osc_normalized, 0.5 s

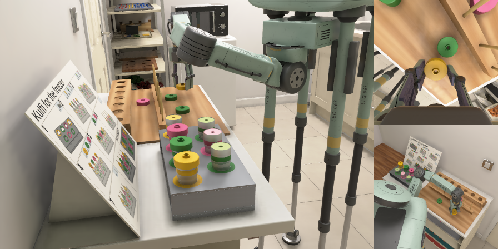R 355 -388 924, 0 -1 -100, 29 -96 1, 50. Base. Camera 1230 656 1296, -60 -71 -37, -75 66 -4

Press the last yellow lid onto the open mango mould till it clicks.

[0.377, 0.614, 0.152, 0.000, 0.000, 0.000, 0.33, 0.000, 0.000, 0.000]
